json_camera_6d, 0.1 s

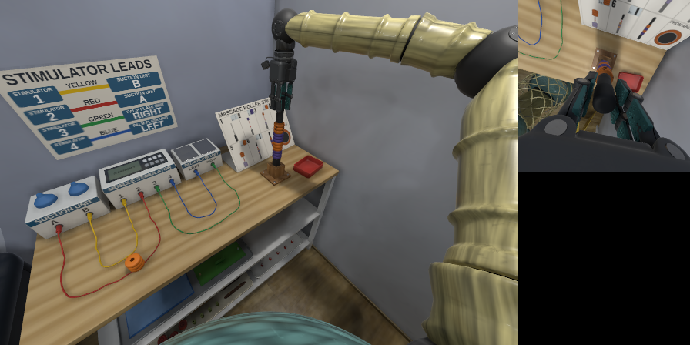R 82 -255 711, 0 76 64, 80 -39 46, 33. Head -9 40. Camera 616, 0 -76 -65
{"arm": {"position": [0.082, -0.255, 0.711], "rotation": [-0.606, -0.511, 0.610, 0.796, -0.392, 0.462], "gripper": 0.033}, "head": [-0.149, 0.701]}

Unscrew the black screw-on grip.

{"arm": {"position": [0.082, -0.254, 0.711], "rotation": [-0.570, -0.528, 0.630, 0.822, -0.369, 0.434], "gripper": 0.039}, "head": [-0.150, 0.700]}
